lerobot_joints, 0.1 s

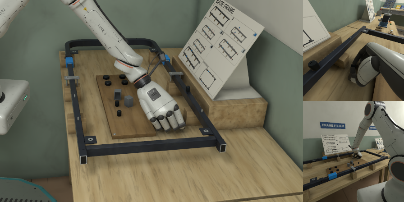R joints -7 34 107 -99 31 155, 766 3 -2, 45 21 -87, 43 -90 0, 2, tips 25 48 154, 26 81 156, 9 62 102, -14 57 91, -30 55 82. Torso joints 430. Base. Camera 671 -1317 764, 0 89 -45, 100 3 6
{"j1.pos": -6.7, "j2.pos": 34.3, "j3.pos": 106.9, "j4.pos": -99.2, "j5.pos": 30.5, "j6.pos": 155.4, "grip.pos": 1, "thumb_x.pos": 25.2, "thumb_y.pos": 48.4, "thumb_z.pos": 153.9, "index_x.pos": 25.8, "index_y.pos": 80.8, "index_z.pos": 155.7, "middle_x.pos": 8.8, "middle_y.pos": 61.8, "middle_z.pos": 101.7, "ring_x.pos": -14.1, "ring_y.pos": 57.1, "ring_z.pos": 90.9, "little_x.pos": -30.2, "little_y.pos": 55.4, "little_z.pos": 82.1, "t1.pos": 430.0, "forward.pos": 0.0, "left.pos": 0.0, "turn_left.pos": 0.0}

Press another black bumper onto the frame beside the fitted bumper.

{"j1.pos": -6.7, "j2.pos": 34.4, "j3.pos": 106.9, "j4.pos": -99.4, "j5.pos": 30.6, "j6.pos": 155.5, "grip.pos": 0, "thumb_x.pos": 25.2, "thumb_y.pos": 53.6, "thumb_z.pos": 152.0, "index_x.pos": 26.9, "index_y.pos": 76.4, "index_z.pos": 154.2, "middle_x.pos": 8.8, "middle_y.pos": 61.8, "middle_z.pos": 97.4, "ring_x.pos": -14.1, "ring_y.pos": 57.2, "ring_z.pos": 87.0, "little_x.pos": -28.8, "little_y.pos": 56.4, "little_z.pos": 78.2, "t1.pos": 429.9, "forward.pos": 0.2, "left.pos": 0.0, "turn_left.pos": 0.0}
